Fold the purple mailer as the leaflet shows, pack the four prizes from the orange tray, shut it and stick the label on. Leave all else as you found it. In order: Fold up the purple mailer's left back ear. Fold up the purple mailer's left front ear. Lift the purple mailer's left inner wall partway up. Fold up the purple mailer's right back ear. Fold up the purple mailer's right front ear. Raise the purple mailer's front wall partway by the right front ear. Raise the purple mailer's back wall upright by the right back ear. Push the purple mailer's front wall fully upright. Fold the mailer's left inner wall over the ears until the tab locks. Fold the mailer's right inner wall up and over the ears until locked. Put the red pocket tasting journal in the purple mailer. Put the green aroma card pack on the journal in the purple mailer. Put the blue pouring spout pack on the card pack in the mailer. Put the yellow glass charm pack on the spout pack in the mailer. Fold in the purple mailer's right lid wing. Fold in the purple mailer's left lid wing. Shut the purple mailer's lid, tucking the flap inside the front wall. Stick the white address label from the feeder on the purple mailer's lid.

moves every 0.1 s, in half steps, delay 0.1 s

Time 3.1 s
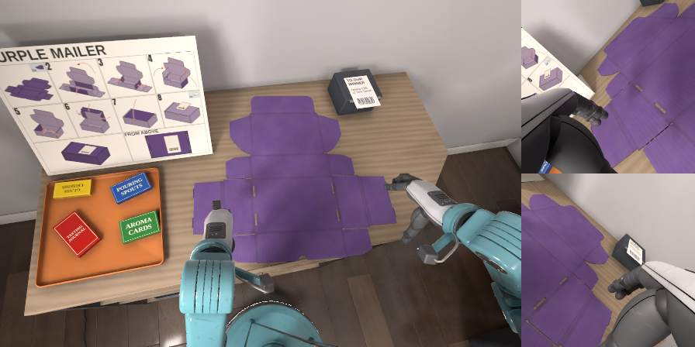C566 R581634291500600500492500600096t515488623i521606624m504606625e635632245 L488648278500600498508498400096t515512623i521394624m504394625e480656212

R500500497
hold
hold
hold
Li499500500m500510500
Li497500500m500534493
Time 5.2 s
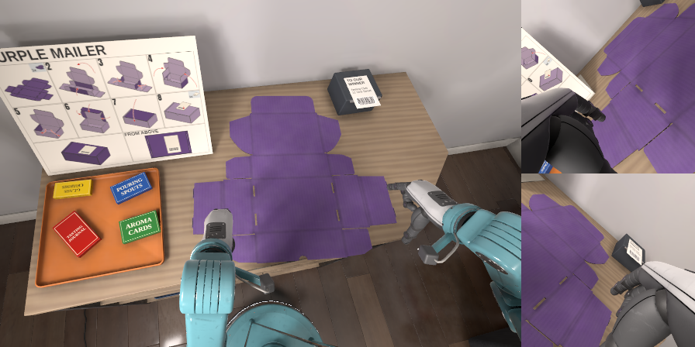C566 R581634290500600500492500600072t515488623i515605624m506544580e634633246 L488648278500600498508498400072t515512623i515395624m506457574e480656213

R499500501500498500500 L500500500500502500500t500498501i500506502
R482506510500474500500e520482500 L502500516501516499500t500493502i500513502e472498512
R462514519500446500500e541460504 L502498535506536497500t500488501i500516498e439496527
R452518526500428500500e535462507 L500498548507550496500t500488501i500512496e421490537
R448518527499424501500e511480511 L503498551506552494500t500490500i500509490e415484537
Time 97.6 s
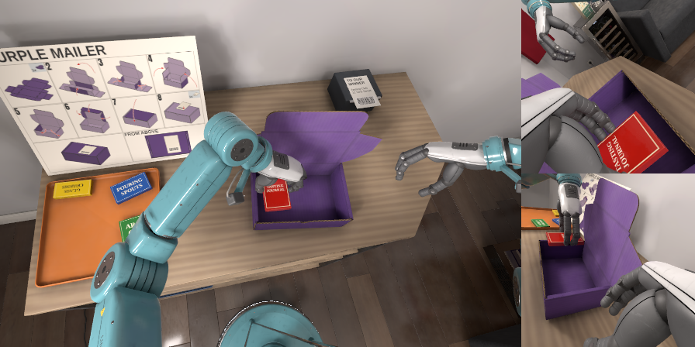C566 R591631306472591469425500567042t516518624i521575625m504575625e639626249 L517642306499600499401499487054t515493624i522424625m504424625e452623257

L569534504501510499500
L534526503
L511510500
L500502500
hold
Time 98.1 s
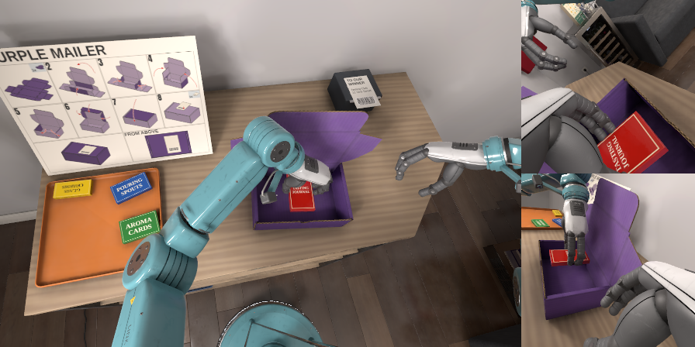C566 R591631306472591469425500567042t516518624i521575625m504575625e639626249 L533647307500600500400500494054t515493624i522424625m504424625e464623260

hold
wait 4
L499534501
L500568503
L501582504
L501574504
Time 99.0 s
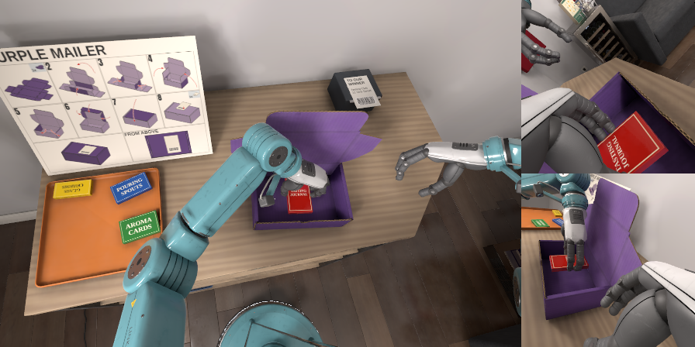C566 R591631306472591469425500567042t516518624i521575625m504575625e639626249 L533654307500600500400500494054t515493624i522424625m504424625e464626258

L500554503
L500534500t500492500i499506499m500503499
L500516500t500497500i500502500m500501500
Lt500501500i500499500m500499500
Lt500501500i500498500m500498500
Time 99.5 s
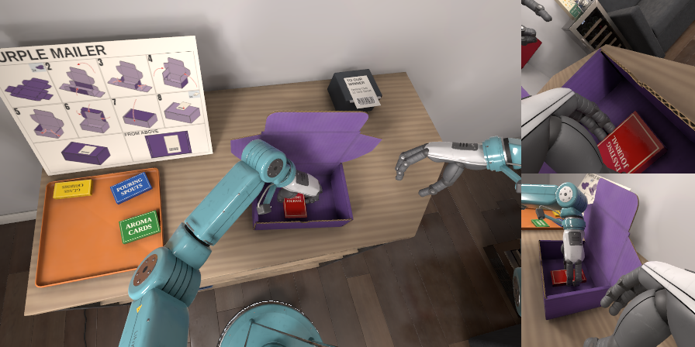C566 R591631306472591469425500567042t516518624i521575625m504575625e639626249 L533667308500600500400500494054t515493624i521424625m504424625e465630255

Lt500502500i500498500m500497500
Lt500502500i500497500m500497500
Lt500505500i500493500m500493500
Li500489500m500490500
Lt500502500
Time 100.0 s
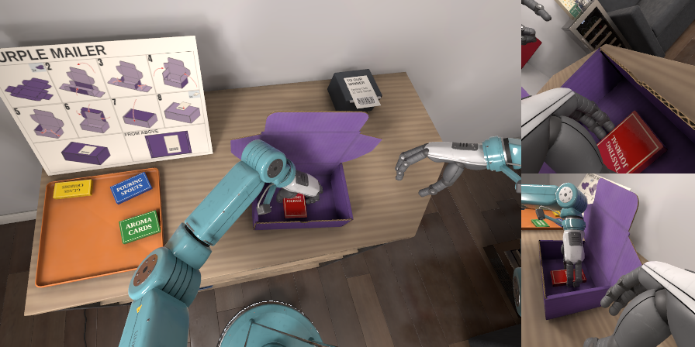C566 R591631306472591469425500567042t516518624i521575625m504575625e639626249 L533667308500600500400500494062t515496624i521420625m504419625e465630255

Lt500498500
L500492500t500499500i500496500m500496500
L500452500t500503500i500493500m500493500
L500410500
L490396499
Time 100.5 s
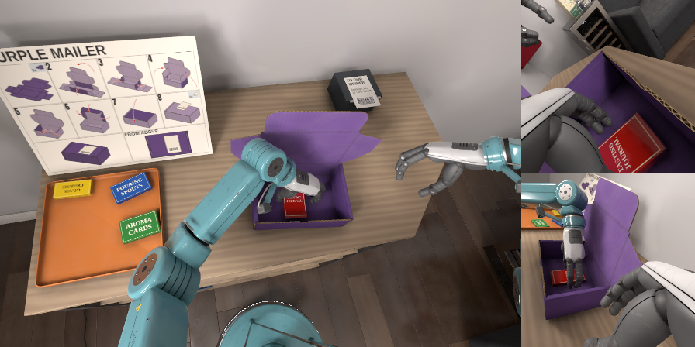C566 R591631306472591469425500567042t516518624i521575625m504575625e639626249 L533663308500600500400500494074t515498624i521409626m504409625e464629256

L475406497501494501500
L436438493503480503500
L398468489506464503500
L374490485507456501500
L370496484507454501500e403524436
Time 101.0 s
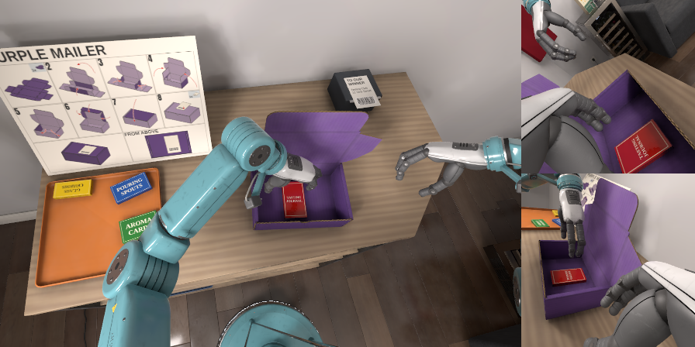C566 R591631306472591469425500567042t516518624i521575625m504575625e639626249 L521643307498600503402499480082t515501624i521405626m504405625e453625256

L370498484506454503500
L371498485507454504500
L378500481504446501500
L390504478501438499500
L398508475499430496500
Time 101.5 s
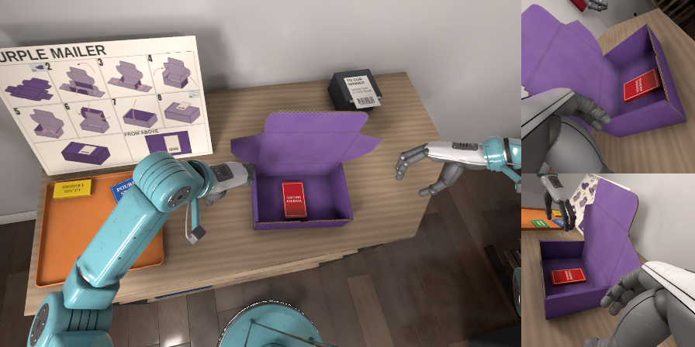C566 R591631306472591469425500567042t516518624i521575625m504575625e639626249 L487643302495600508420501440082t515501624i521405626m504405625e429628237

L401510475499426496500
L402510474497424494500e467504428
L402510474497424494500e476504434
L404510472497424494500e480502441
L404512472497424494500e484502448
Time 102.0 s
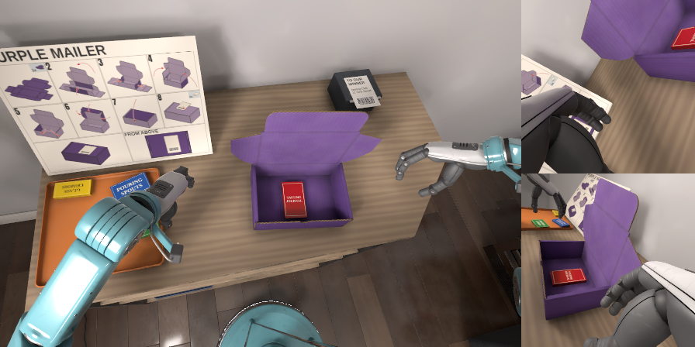C566 R591631306472591469425500567042t516518624i521575625m504575625e639626249 L460645295496600503475502403082t515501624i521405626m504405625e418629218

L408516474497426494500
L418526478499432496500
L445550485499456499500
L474570492
L494552497
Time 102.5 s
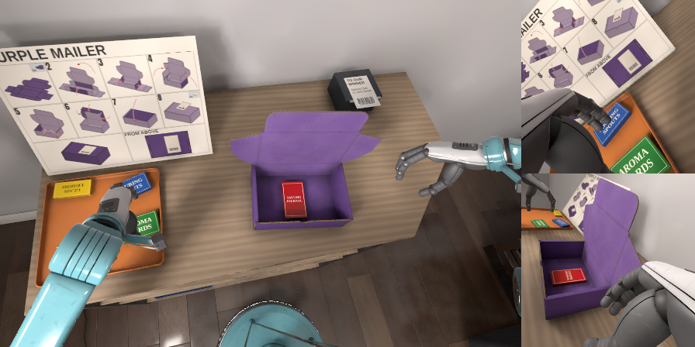C566 R591631306472591469425500567042t516518624i521575625m504575625e639626249 L439649289500600501531501405082t515501624i521405626m504405625e416631205

L500522500
L500504500500500500500
hold
hold
L499520499
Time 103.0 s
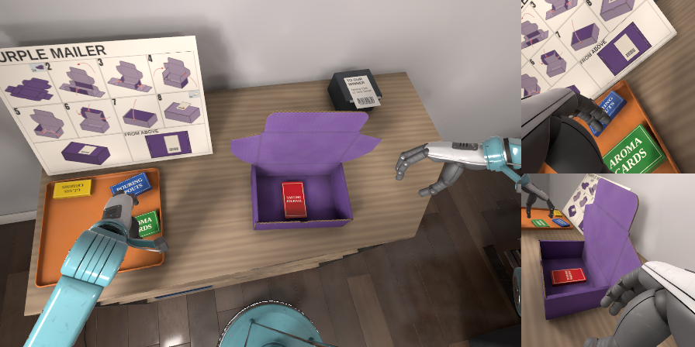C566 R591631306472591469425500567042t516518624i521575625m504575625e639626249 L437658288500600500535500406082t515501624i521405626m504405625e417632202

L496542496
L496544496
L499530499t500496500i500502500m500503500
L500516500t500494500i500505500m500505500
L500506500t500494500m500505500
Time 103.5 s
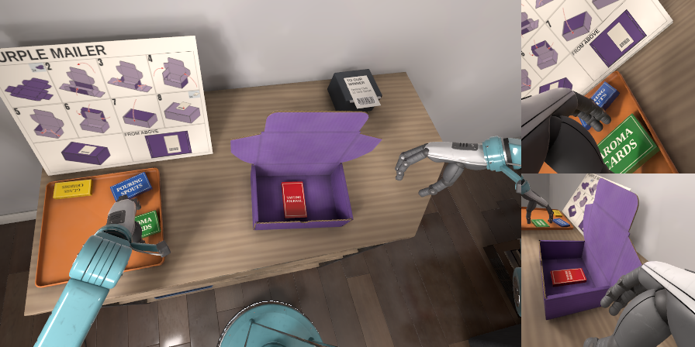C566 R591631306472591469425500567042t516518624i521575625m504575625e639626249 L437666288500600500535500406081t515501624i521405626m504405625e418634199

Lt500494500i500505500m500505500
Lt500494500i500505500m500505500
Lt500494500i500505500m500505500
Lt500495500i500505500m500505500
Lt500495500i500505500m500505500
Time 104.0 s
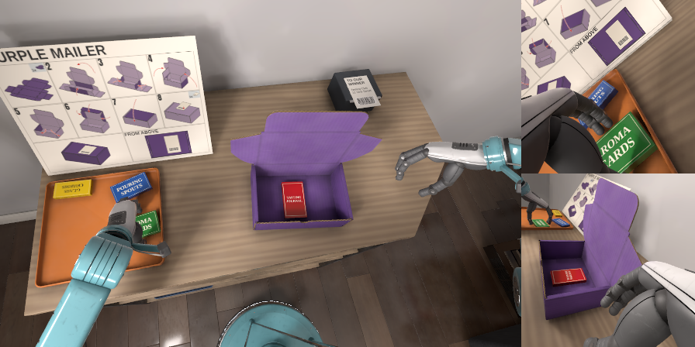C566 R591631306472591469425500567042t516518624i521575625m504575625e639626249 L437666288500600500535500406064t515492624i521413625m504413625e419634198

Lt500495500i500505500m500505500
Li500505500m500505500
Lt500496500i500505500m500505500
Lt500499500i500501500m499500500
Lt500495500i500502500m500501500
Lt500490499i500504499
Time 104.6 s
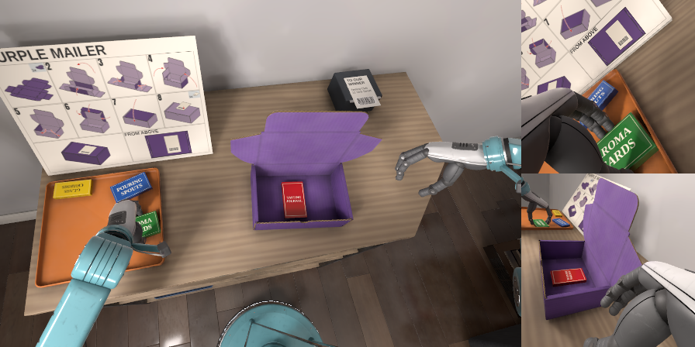C566 R591631306472591469425500567042t516518624i521575625m504575625e639626249 L437666288500600500534500406054t515488624i521419626m504419625e419634198

L500492500t500489499i500506499m500503499
L500454500t500489499i500507499m500504499
L503412503500502500500i499508500m500505499
L514402506500508500500t501489499
L533416510499518499500
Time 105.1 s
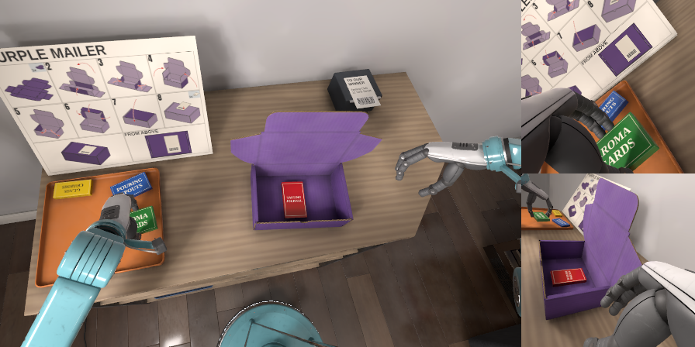C566 R591631306472591469425500567042t516518624i521575625m504575625e639626249 L437657288500600500534501406052t515486624i521420625m504419625e417632202

L558444518497542500500
L581466524499566501500
L596482528500580500500
L605490530501584499500
L608494533500582497500
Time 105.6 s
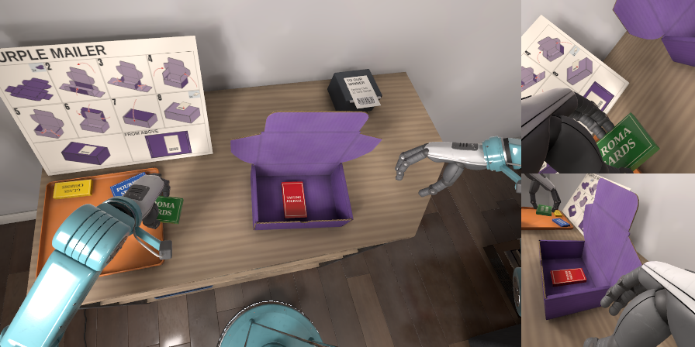C566 R591631306472591469425500567042t516518624i521575625m504575625e639626249 L456643294499600500483499401052t515486624i521420626m504419625e416628215

L609494535500582497500
L609494532501582499500
L609494529501580499500
L616496525500570500500
L626498520500558500500
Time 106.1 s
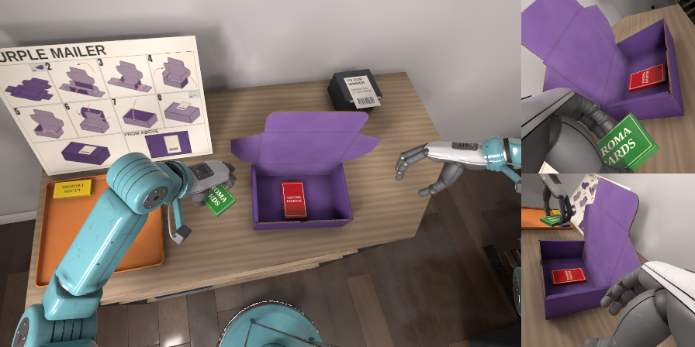C566 R591631306472591469425500567042t516518624i521575625m504575625e639626249 L485641302499600500422499438052t515486624i521420626m504419625e426627236

L632502515499550499500
L632502512500546497500
L633502510501544499500
L630506510501544499500
L608522508501536499500
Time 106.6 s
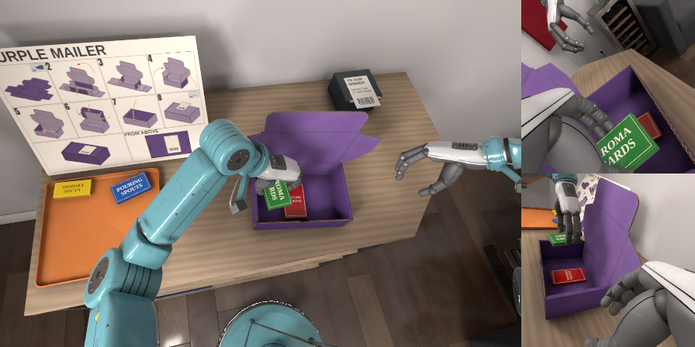C566 R591631306472591469425500567042t516518624i521575625m504575625e639626249 L520642305499600500402499479052t515486624i521420626m504419625e449625255

L576536505501526499500
L540528503500514500500
L513510501
hold
hold
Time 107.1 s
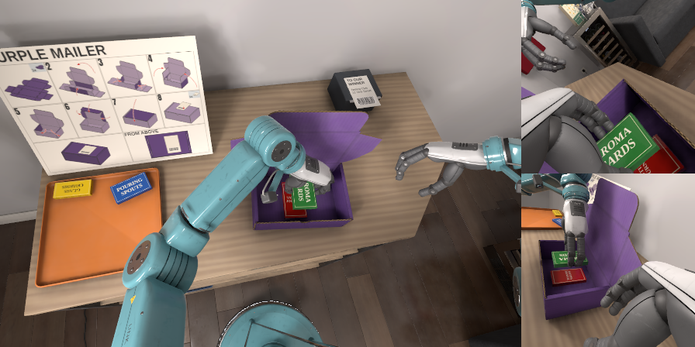C566 R591631306472591469425500567042t516518624i521575625m504575625e639626249 L534647307499600500400499495052t515486624i521420626m504419625e464623260

L497530503
L499560504
L499570504
L499560504
L500546503
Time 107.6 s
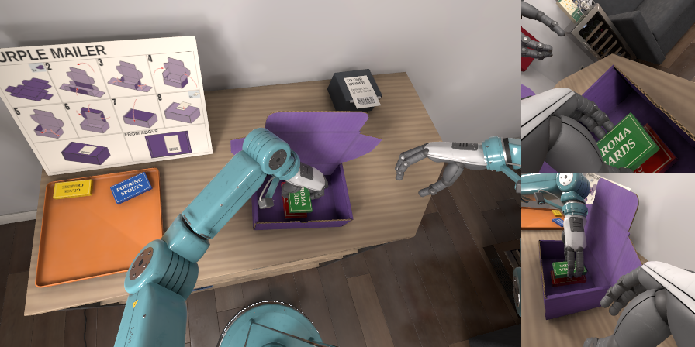C566 R591631306472591469425500567042t516518624i521575625m504575625e639626249 L533659307500600499400500495052t515486624i521420626m504419625e464626258

L501530501t500492499i500505499m500503500
L500514500t500497500i500502500m500501500
Lt500501500i500499500m500499500
Lt500501500i500498500m500498500
Lt500502500i500498500m500498500
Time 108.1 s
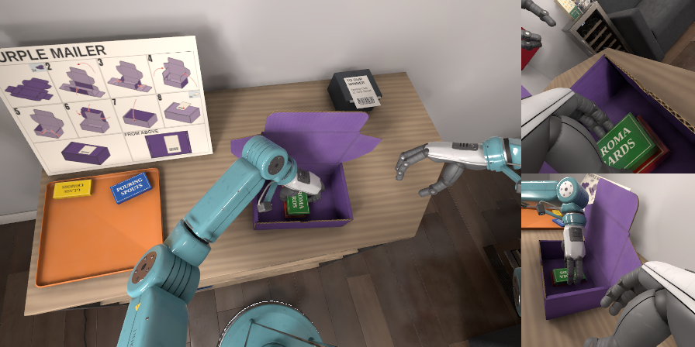C566 R591631306472591469425500567042t516518624i521575625m504575625e639626249 L533664308500600500400500495054t515488624i521419626m504419625e464629256

Lt500502500i500498500m500497500
Lt500506500i500495500m500494500
Lt500507500i500493500m500494500
hold
Li500497500
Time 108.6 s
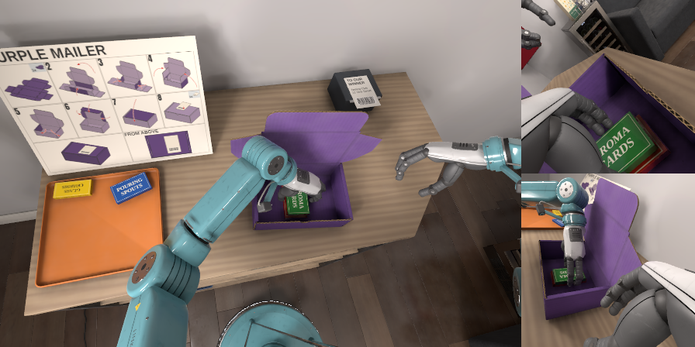C566 R591631306472591469425500567042t516518624i521575625m504575625e639626249 L533664308500600500400500495066t515494624i521412626m504412625e464629256

L500492500t500502500i500498500m500498500
L500450500t500507500i500493500m500493500
L497408500t500512500i500488500m500487500
L479402499503498500500t500512499i500488499m500487500
L452420495503496500500t500508499i500493499
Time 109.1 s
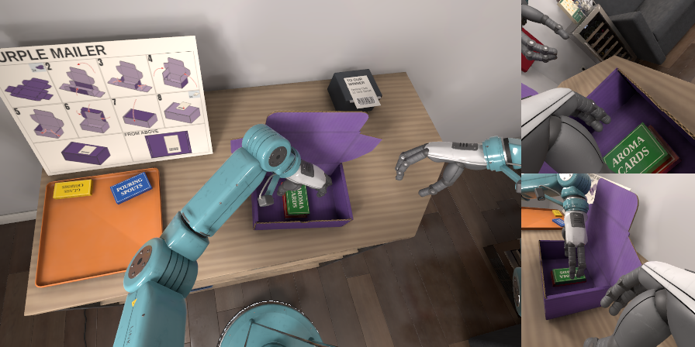C566 R591631306472591469425500567042t516518624i521575625m504575625e639626249 L533651308500600500400500495087t515504625i521401626m504402625e464625259

L412454489504492501500
L381482487507490501500
L364496484507488501500
L363496485507488501500
L364498490507488501500e413504440
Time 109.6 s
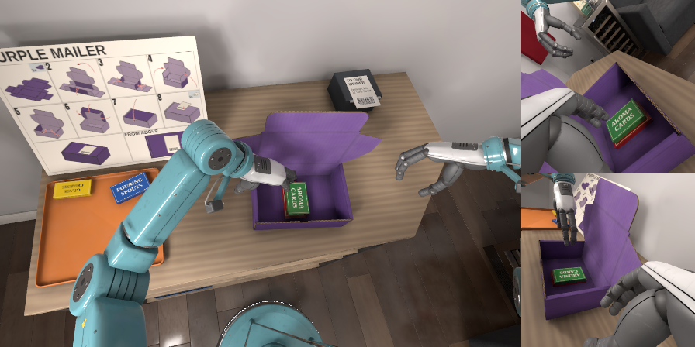C566 R591631306472591469425500567042t516518624i521575625m504575625e639626249 L505643305499600506401500486096t515509624i521397625m504397625e445625253

L364500495506486500500
L366504505500484500500
L366508516496480499500
L366510525493478499500
L364512529493478499500
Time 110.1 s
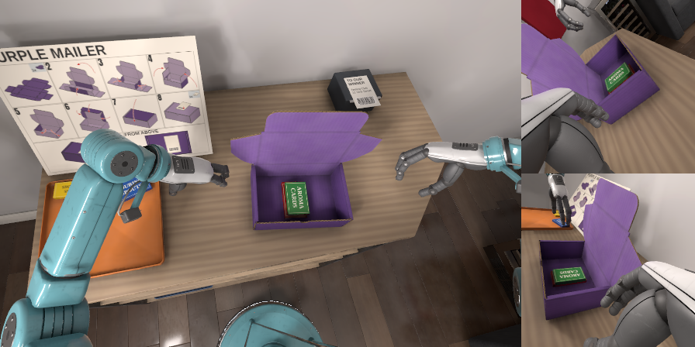C566 R591631306472591469425500567042t516518624i521575625m504575625e639626249 L469644306499600508404501471096t515509624i521397625m504397625e425623238

L364512529493478499500
L366512528493478499500
L370516526494478500500
L383524525494480500500
L422550516496486501500
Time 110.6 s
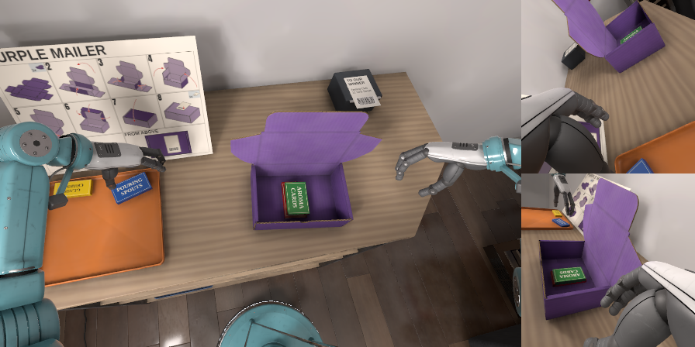C566 R591631306472591469425500567042t516518624i521575625m504575625e639626249 L434647313500600501412501453096t515509624i521397625m504397625e418616236

L466570509
L493554501
L500522500
hold
hold
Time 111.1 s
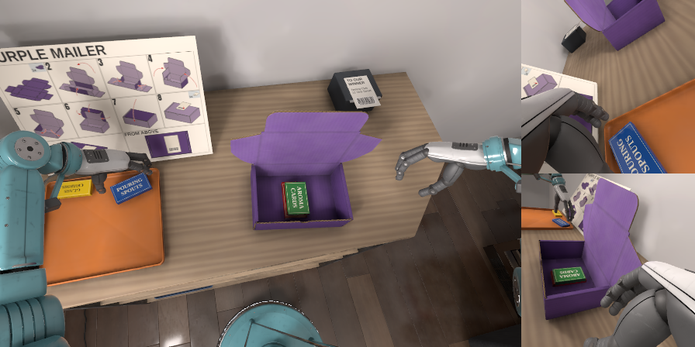C566 R591631306472591469425500567042t516518624i521575625m504575625e639626249 L427658314500600500414499449096t515509624i521397625m504397625e419617237

hold
hold
hold
L503500500
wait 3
L497520500t500501500i500499500m500499500
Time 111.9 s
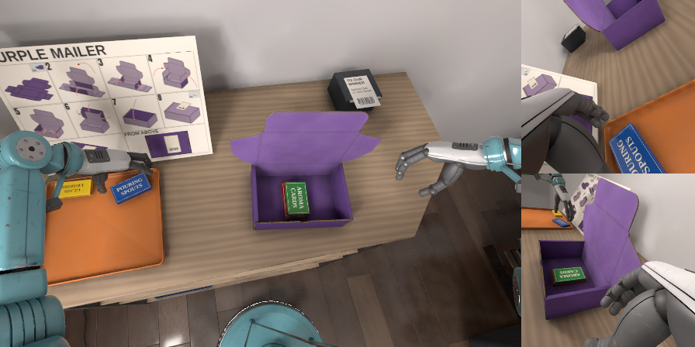C566 R591631306472591469425500567042t516518624i521575625m504575625e639626249 L427658314499600500414499449096t515509624i521397625m504397625e419617237

L497540500
L497544500
L499532499t500494501i500505501m500503500
L500518500500502500500t500492501m500505500
Li500505500
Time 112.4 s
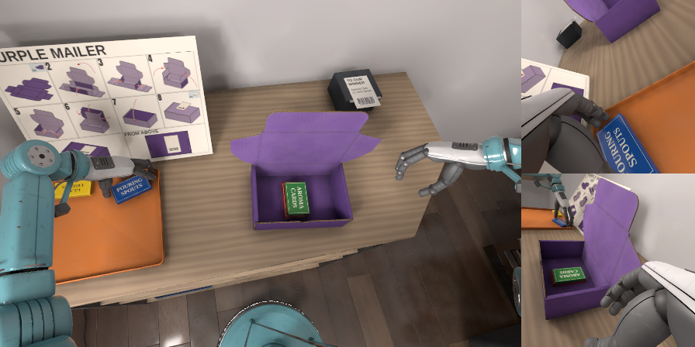C566 R591631306472591469425500567042t516518624i521575625m504575625e639626249 L427666314499600500414499449094t515507624i521399626m504397625e421619237

Lt500495500i500504500m500505500
Lt500501500i500499500m500505500
Lm500501500
Lt500495501i500503500
Lt500489501i500507501m500501500
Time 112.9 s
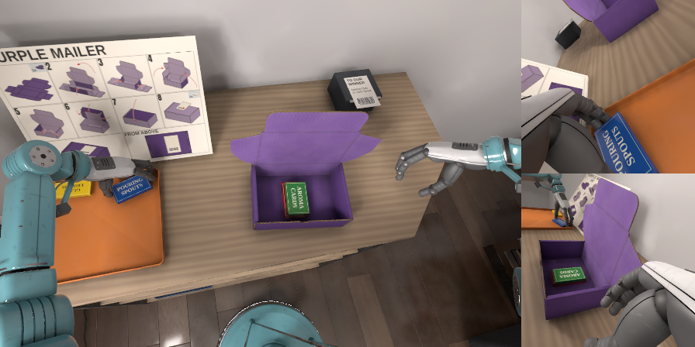C566 R591631306472591469425500567042t516518624i521575625m504575625e639626249 L427666314500600500413499450090t515506624i521400626m504402625e421619237

L500492500t500486501i500509501m500503500
L500454500t500488501
L503414500m500505500
L514404497i500508501
L532416493500504500500
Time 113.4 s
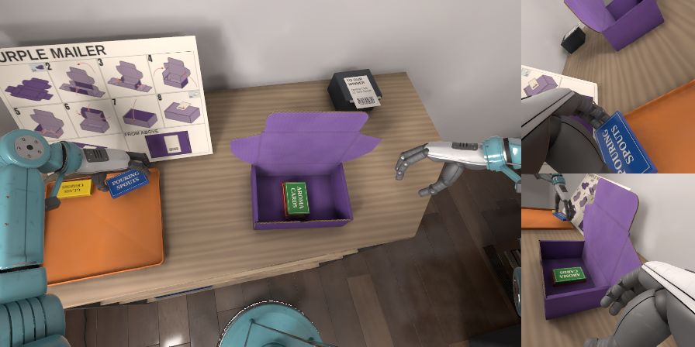C566 R591631306472591469425500567042t516518624i521575625m504575625e639626249 L427657314499600500413499450085t515502625i521402625m504401625e419617237

L569442487500510500500
L603466481499518499500
L626484475499522499500
L633490474500522497500
L634490472501522499500
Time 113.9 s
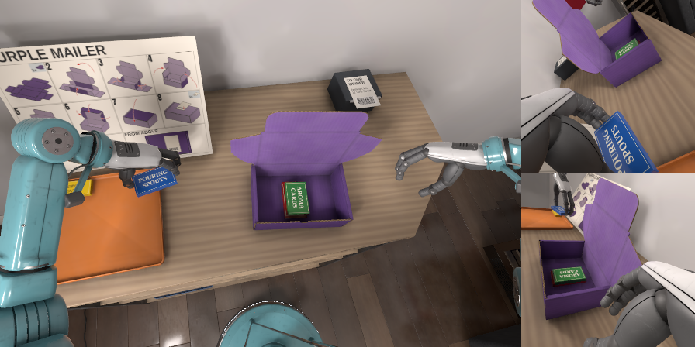C566 R591631306472591468425500567042t516518624i521575625m504575625e639626249 L451643310499600500408499462085t515502625i521403625m504402625e420618238

L636492474499522499500
L636494476499522499500
L636494482499522499500
L633496491500518500500
L630500499501512499500
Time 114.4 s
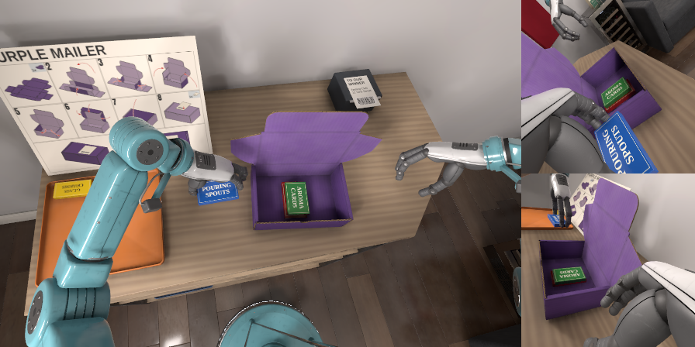C566 R591631306472591469425500567042t516518624i521575625m504575625e639626249 L487641304499600500402499481085t515502625i521403625m504402625e431623245

L629502506501510499500
L626504509499512499500
L627502510499512499500
L625506510501510499500
L602522508501508499500
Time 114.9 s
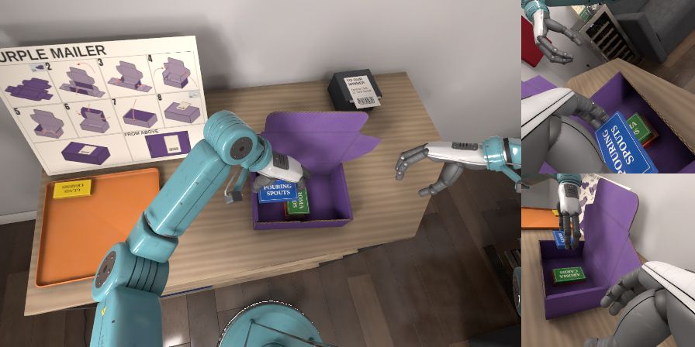C566 R591631306472591469425500567042t516518624i521575625m504575625e639626249 L521642306499600499400499491085t515502625i521403625m504402625e452623257

L571536505501506499500
L535528504
hold
hold
L500500500
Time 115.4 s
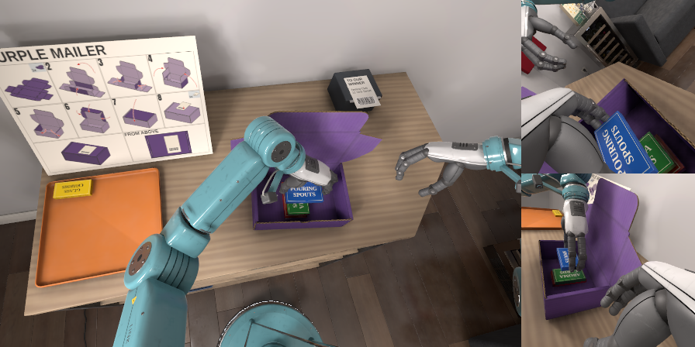C566 R591631306472591469425500567042t516518624i521575625m504575625e639626249 L533647307500600500400500495085t515502625i521403625m504402625e464623260

L500500500
L500522503
L499560510
L499574513
L500556508
L500530503t500495501i500504501m500502501
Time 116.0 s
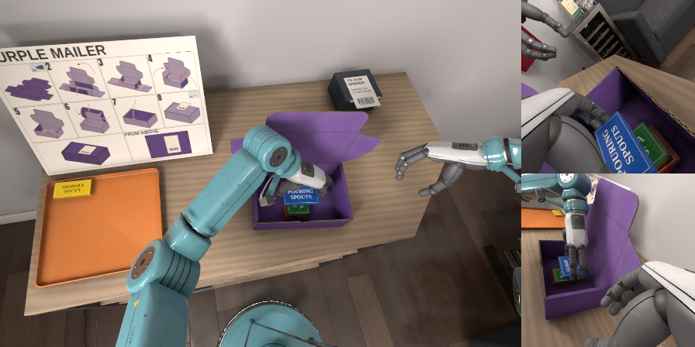C566 R591631306472591469425500567042t516518624i521575625m504575625e639626249 L533657308500600500400500495085t515502625i521403625m504402625e465626258

L500512500t499500500i500500501m500501500
Lt500501500i500499500m500499500
Lt500501500i500498500m500498500
Lt500502500i500498500m500497500
Lt500502500i500497500m500497500
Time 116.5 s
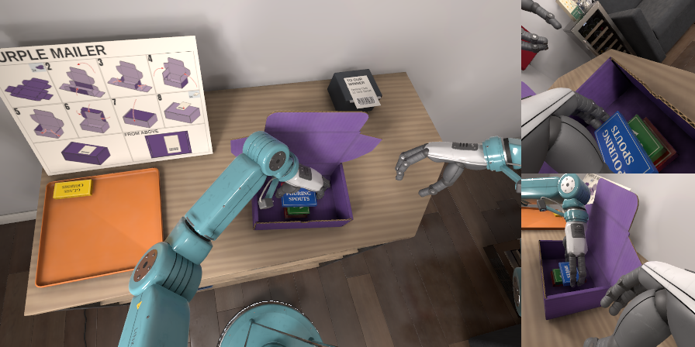C566 R591631306472591469425500567042t516518624i521575625m504575625e639626249 L534661309500600500400500495089t514505624i521400626m504400625e465628257

Lt501506499i500495499m500494500
hold
Lm500497500
Lt500502500
hold
hold
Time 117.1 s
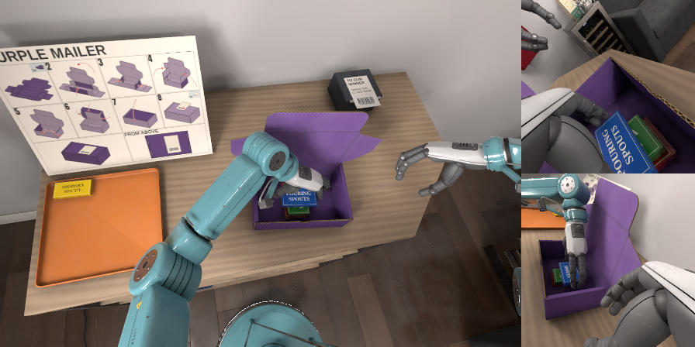C566 R591631306472591469425500567042t516518624i521575625m504575625e639626249 L533661309500600500400500495096t515510623i521395625m504395625e465628257

hold
hold
L500474500t500498500i500501500
L499428499t500494502i500503501m501502500
L480408497506500500500t500497501i500502501
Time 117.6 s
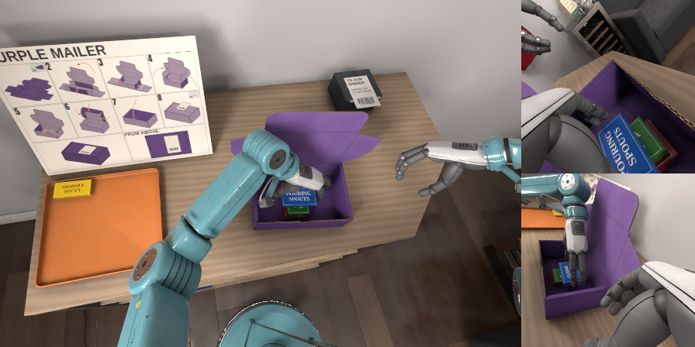C566 R591631306472591469425500567042t516518624i521575625m504575625e639626249 L533659309500600500400500495096t515511623i521395625m504395625e465627258

L449424492513500501500t500497501i500503501m500501500
L414454485521500501500t500495501i500506501m500502500
L384480481528498503500t500501500i500499500m500501500
L368494480533498501500t500497501i500499500m500502500
L364498478534498503500t500504499i500495498
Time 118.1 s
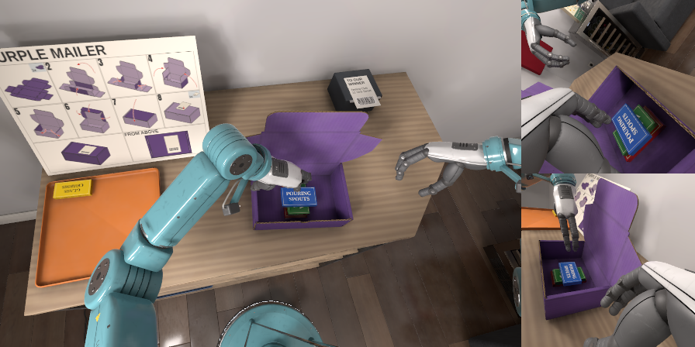C566 R591631306472591469425500567042t516518624i521575625m504575625e639626249 L513643306499598518400500493090t515505625i521403627m504397625e449625255

L364500481531498503500i500497499
L364500487525498503500
L364502495517498503500
L366506505507496501500
L364508512
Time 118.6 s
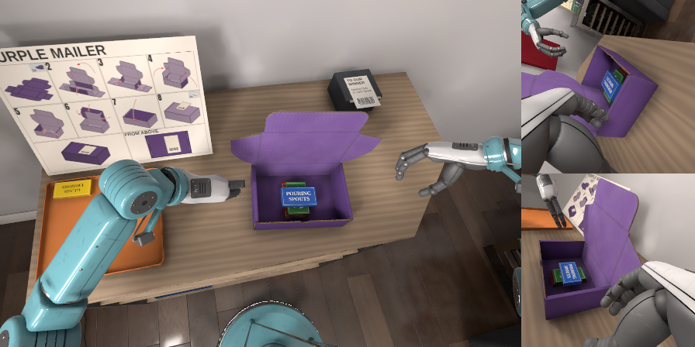C566 R591631306472591469425500567042t516518624i521575625m504575625e639626249 L477643303496591540400500491095t515508624i521398625m504398625e422625232

L363508514500496500500
L363506514
L363508514499496501500
L364508515
L364506515501496501500
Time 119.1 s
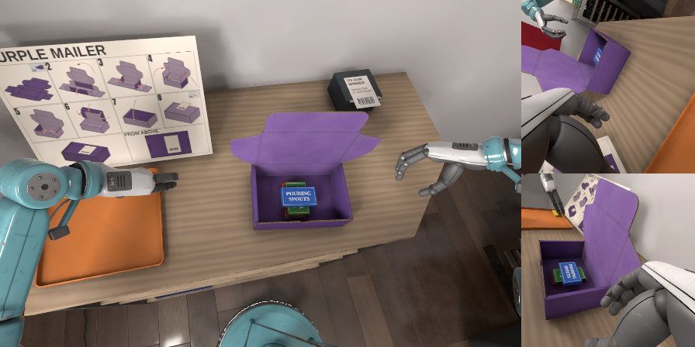C566 R591631306472591469425500567042t516518624i521575625m504575625e639626249 L441645307496592540401500488095t515508624i521398625m504398625e411618221

L364506515501496501500
L364508512
L371510514500496503500
L383514514
L402526511
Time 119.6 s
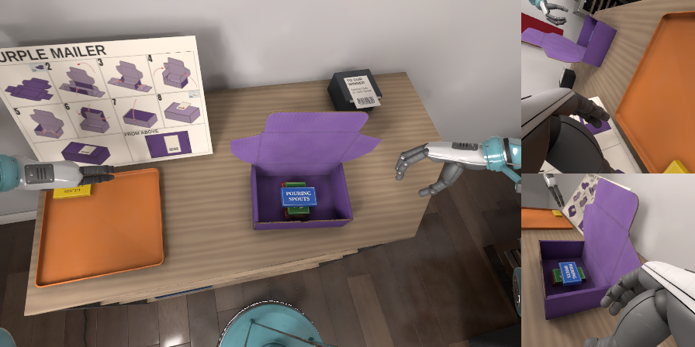C566 R591631306472591469425500567042t516518624i521575625m504575625e639626249 L406647310495591541401501486095t515508624i521398625m504398625e410612226

L441552506499498501500
L476568504
L494546503
hold
L500502500
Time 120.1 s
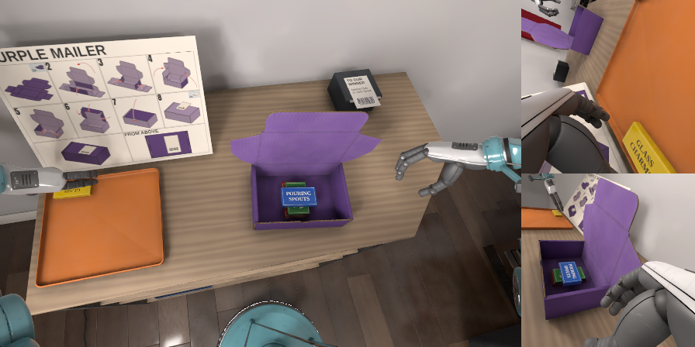C566 R591631306472591469425500567042t516518624i521575625m504575625e639626249 L395658312494591540401501485095t515508624i521398625m504398625e414608236

hold
Lt500499500i500501500m500501500
L497514503t500496501i500502501
L490534504501502496500t500499500i500501500
L493538504m500501500
L501528501e521472538
